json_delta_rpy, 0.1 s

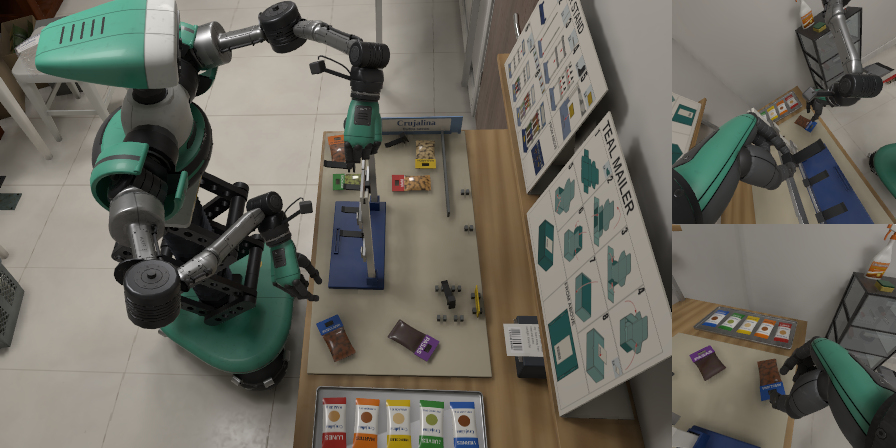R 411 -331 942, 52 -6 -85, -9 -100 2, 16, tips 15 25 125, 16 69 126, 6 43 74, -10 40 66, -21 39 59. L 494 -130 1151, -14 0 -99, 1 100 0, 3, tips 15 -34 124, 16 -60 125, 7 -45 63, -10 -43 56, -22 -42 50. Base. Camera 574 -946 2079, -9 57 -82, 100 5 -7

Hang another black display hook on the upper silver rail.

{"left": {"position": {"x": 6.1, "y": 0.6, "z": -0.7}, "rotation": {"roll": 0.0, "pitch": 0.0, "yaw": 0.5}, "grip": 0.00}}
